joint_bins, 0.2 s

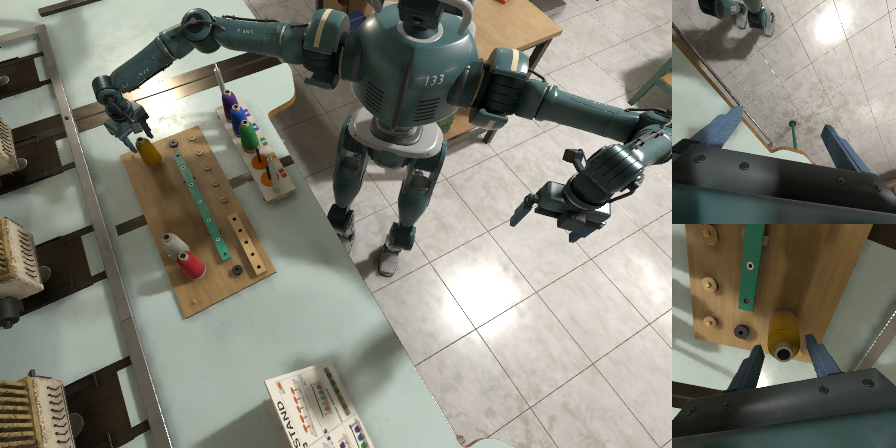R joints 94 89 -123 47 -70 70 -120, 259 -755 114, 0 0 -100, 96 -27 0, 58. L joints 122 75 -95 112 108 -111 40, 363 359 385, 0 0 -100, 0 100 0, 110. Torso joints 474. Base. Camera 825 32 1068, -44 -11 -89, -29 96 3

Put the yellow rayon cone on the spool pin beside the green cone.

126 127 127 127 131 126 127 135 128 128 128 128 128 128 128 255 128 128 128 128
